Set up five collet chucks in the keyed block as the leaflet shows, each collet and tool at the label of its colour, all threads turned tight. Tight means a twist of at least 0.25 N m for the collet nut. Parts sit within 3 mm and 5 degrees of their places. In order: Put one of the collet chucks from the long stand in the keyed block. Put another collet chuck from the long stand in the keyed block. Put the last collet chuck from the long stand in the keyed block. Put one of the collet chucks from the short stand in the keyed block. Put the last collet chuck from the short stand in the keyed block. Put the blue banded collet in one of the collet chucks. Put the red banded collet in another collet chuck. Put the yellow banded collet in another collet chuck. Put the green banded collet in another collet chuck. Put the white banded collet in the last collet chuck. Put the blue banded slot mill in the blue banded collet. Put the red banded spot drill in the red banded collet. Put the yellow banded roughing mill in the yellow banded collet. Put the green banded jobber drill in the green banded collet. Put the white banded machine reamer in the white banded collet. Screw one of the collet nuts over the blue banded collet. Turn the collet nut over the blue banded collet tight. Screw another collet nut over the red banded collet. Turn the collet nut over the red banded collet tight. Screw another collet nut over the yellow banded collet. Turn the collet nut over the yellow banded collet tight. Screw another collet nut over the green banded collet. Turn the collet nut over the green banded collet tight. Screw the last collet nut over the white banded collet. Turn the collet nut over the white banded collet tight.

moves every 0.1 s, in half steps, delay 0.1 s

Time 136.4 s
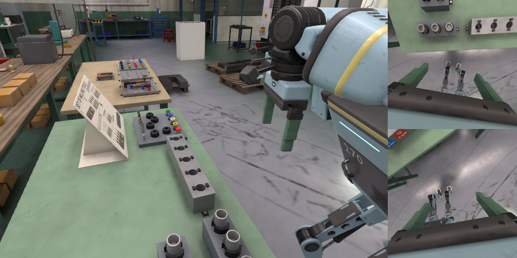C529 R571572458499600499496501600110e622521515 L544565365500600500496500600110e586535304

hold
L500502500
R500502500
Re498490501 Le501492497
Re498482501 Le500486496
Re497478502 L500502500e499484494
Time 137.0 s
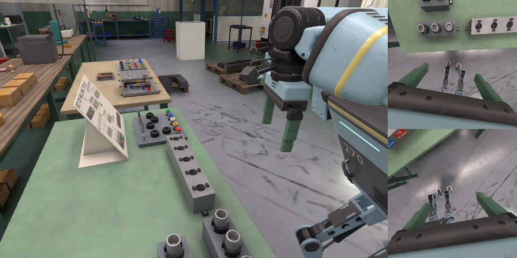C529 R571572458499600499495501600110e622520516 L544565365500600500496500600110e586534304

R500504500e497478502 Le499486494
Re497474502 Le501480495
Re496470500 Le501478495
R498502501e496464500 Le501474495
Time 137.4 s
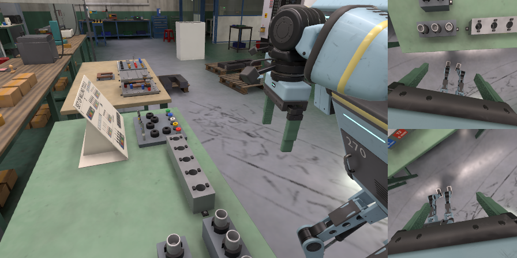C529 R571572458499600499496501600110e622514516 L544565365500600500496500600110e586530302

Re495460499 L500504500e501472495
R500502500e495458499 Le504470495
Re494458497 Le505470497
Re494458494 Le506470499
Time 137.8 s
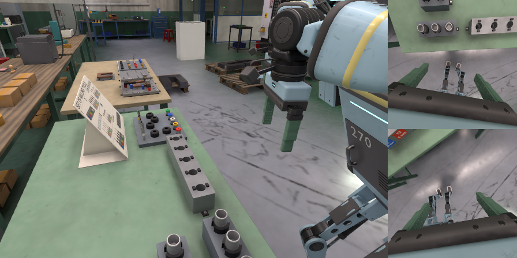C529 R571572458499600499496501600110e621506516 L544565365500600500496500600110e587524301

Re494458494 L501502502e504472500
Re493458492 L501500502e508470502
R499500503e494458490 Le509468504
R501500502e494460490 L500500500502500499500e510472506
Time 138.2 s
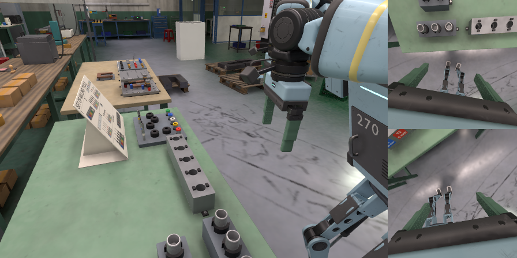C529 R571572458499600499496501600110e619496514 L544565365500600500496500600110e588517301

Re496466489 Le510476506
Re497472488 L500500500e510480506
R500500500e498480492 Le508484507
Re501484495 L501494502
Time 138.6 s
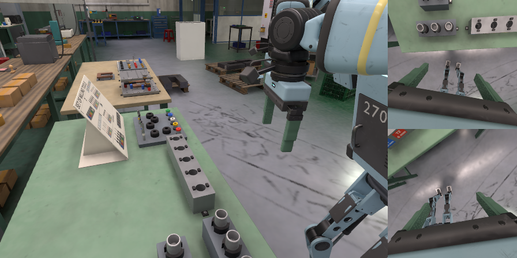C529 R571572458500600499496501600110e618489512 L544566365500600501496499600110e590512303

R500496500
hold
hold
hold
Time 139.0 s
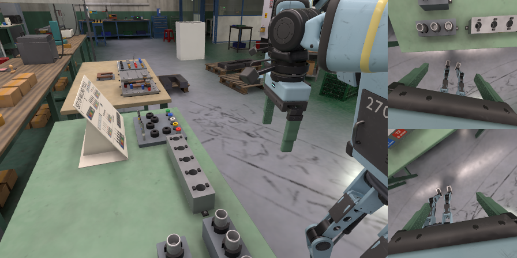C529 R571572458500600499496501600110e618487511 L544566365500600501496499600110e591510304

hold
hold
hold
B501499501
B504496502
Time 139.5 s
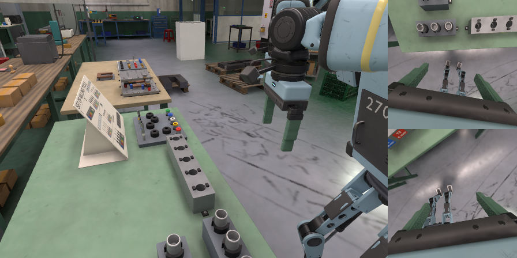C529 R571572458500600499496501600110e618487511 L544565365500600501496499600110e591510303

B507492504
B511487507
B516483510
B520480512
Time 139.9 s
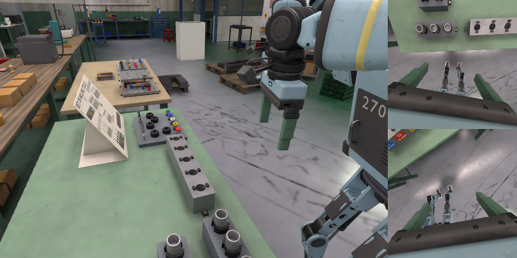C529 R569572459499600499495501600110e614487514 L542565366500600501495499600110e590510306

B523476514
B525473516
B528471518
B530469519
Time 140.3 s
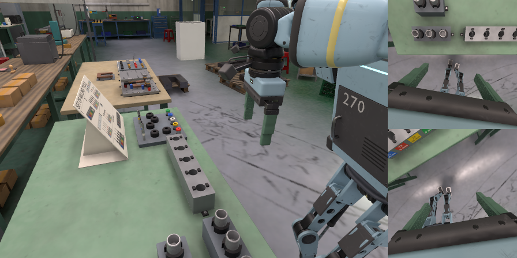C529 R555572466499600499490501600110e599487521 L532565371500600501490499600110e583510312

B532466520
B533465520
B535464521
B535463521
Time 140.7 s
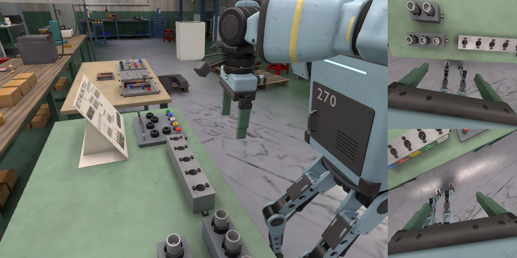C529 R536572473500600499484501599110e577487531 L519565377500600501484499599110e574510322

R500500500 B535464522
B534465521
B533465520
B531467520
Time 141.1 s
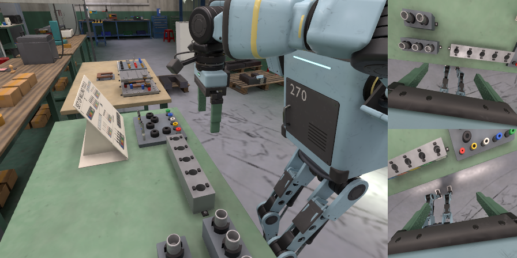C529 R515572480500600499478501597110e552487540 L505565383500600501478499597110e563510331

B530469519
B528471517
B524474515
B521477513
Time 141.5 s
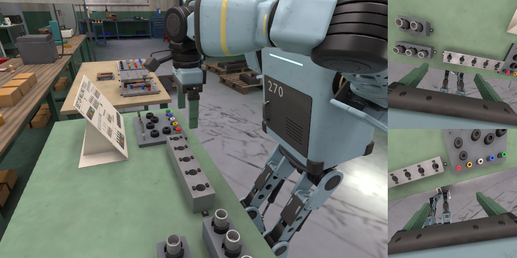C529 R496572485500600499472501596110e530487547 L492565387500600501472499596110e553510339

B518481511
B515485509
B511489507
B506493504
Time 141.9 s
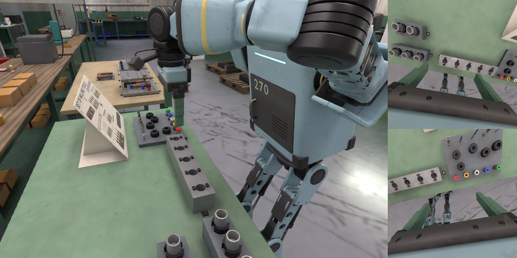C529 R485572487500600499468501595110e516487551 L484565390500600500469499595110e547510344

B502497502
hold
hold
hold
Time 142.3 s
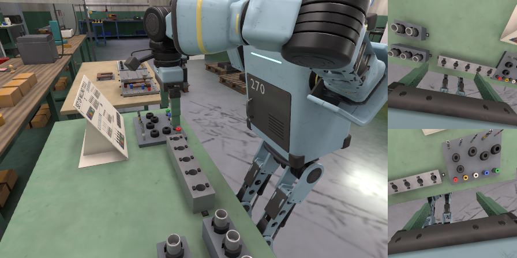C529 R483572488500600499468501595110e513487551 L482565390500600501468499595110e545510345

hold
hold
hold
hold
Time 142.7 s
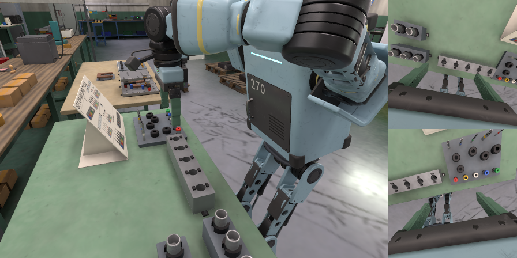C529 R483572487500600499468501595110e513487551 L482565390500600501468499595110e546510345

hold
hold
R493510516500500500460e492520518 L508512491500500500460
R484520532500500500460e488538539 L519524477500500500460
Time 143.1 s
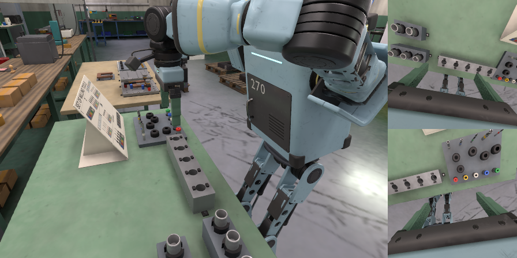C529 R482572488500600499468501595110e513487551 L482565390500600501468499595110e546510345

R473532553500500500460e490546547 L534542462500500500460
R465542571500500500460e499544551 L544554449500500500460
R459548581502502499466e504544551 L552562442500500500467
R457550585 L555566439
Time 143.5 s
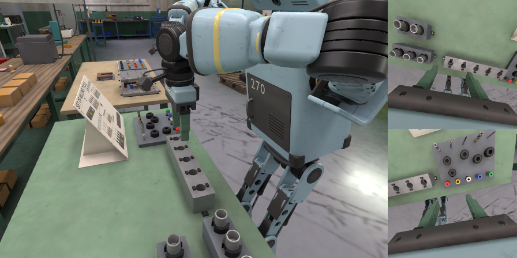C529 R476580501500600499468501595056e511496562 L491575380500600501468499595060e552514336

R458550584 L554570437
R462546578 L555566439
R470536561 L555566439e561534458
R480524541 L555568439498500501500e561532465
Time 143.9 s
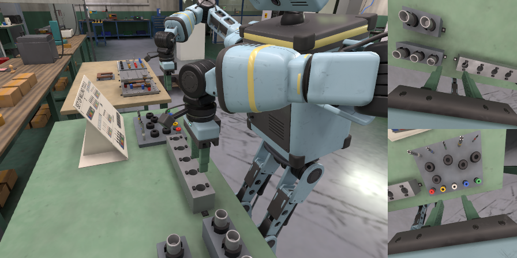C529 R467591518501600499468501595044e513507572 L503591366500600501468499595049e565522324

R489510520 L551566441e558536469
L545560446e553530476
L534552462e537526484
L518532478
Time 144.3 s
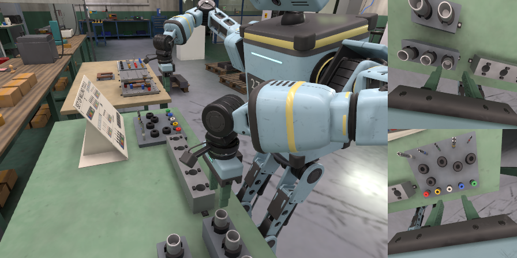C529 R465593522500600499468501595044e513510574 L513605354499600500468500595049e578530317

L511522491
L501504497
hold
hold
L500512500
